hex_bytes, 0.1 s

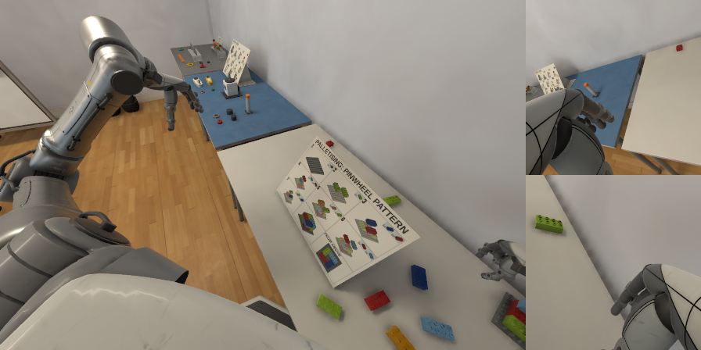R 661 578 155, 1 100 -1, 51 0 86, 30, tips 13 18 134, 16 83 135, 7 47 80, -11 44 71. L -241 298 510, 0 100 0, -40 0 -91, 104, tips 9 10 133, 25 -112 135, 7 -113 135, -11 -113 131. Base. Camera 664, 0 75 67, 100 0 0

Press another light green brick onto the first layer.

8D08D680A8167FE735B4A800800800800800800800800800800800800800800800800800800000800800800800800800800800800800800800800800800
